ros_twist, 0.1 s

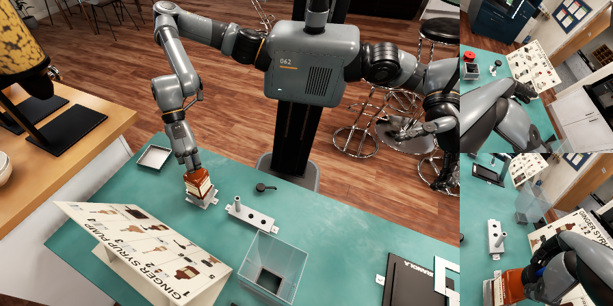R 508 -261 963, 0 -1 -100, 79 61 -1, 33, tips 16 21 123, 26 70 124, 6 71 124, -13 40 58. L 480 275 1128, 74 -62 -26, -54 -78 32, 96, tips 17 13 122, 29 -106 123, 6 -107 125, -18 -107 121. Base. Camera 886 30 1523, -60 -26 -76, -33 94 -6

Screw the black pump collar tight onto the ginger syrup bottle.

right_twist: {linear: {x: 0.005, y: 0.005, z: 0.000}, angular: {x: -0.02, y: -0.01, z: -1.51}}
right_gripper: {position: 0.018}
right_thumb: {thumb_x: 0.000, thumb_y: 0.000, thumb_z: 0.000}
right_index: {index_x: 0.000, index_y: 0.000, index_z: 0.000}
right_middle: {middle_x: 0.000, middle_y: 0.000, middle_z: 0.000}
right_ring: {ring_x: 0.000, ring_y: 0.000, ring_z: 0.000}
left_twist: {linear: {x: 0.000, y: 0.000, z: 0.000}, angular: {x: 0.00, y: 0.00, z: 0.00}}
left_gripper: {position: 0.096}
left_thumb: {thumb_x: 0.000, thumb_y: 0.000, thumb_z: 0.000}
left_index: {index_x: 0.000, index_y: 0.000, index_z: 0.000}
left_middle: {middle_x: 0.000, middle_y: 0.000, middle_z: 0.000}
left_ring: {ring_x: 0.000, ring_y: 0.000, ring_z: 0.000}
cmd_vel: {linear: {x: 0.000, y: 0.000}, angular: {z: 0.00}}
